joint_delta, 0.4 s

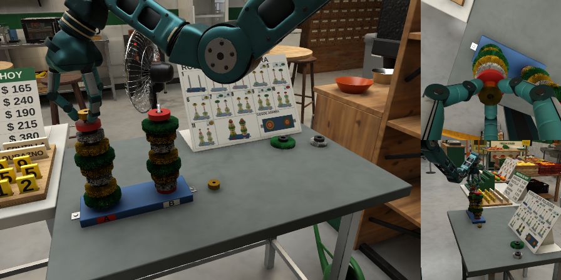R joints -16 42 79 24 -88 147, 598 192 247, 0 0 -100, -57 -82 0, 24, tips 0 -21 152, 17 10 151, -18 11 151. Torso joints 834. Base. Camera 29 472 452, 58 -69 -42, -77 -64 -2

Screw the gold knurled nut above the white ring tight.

R478484536392531660485t500512495i487492493m513492493 B500500500
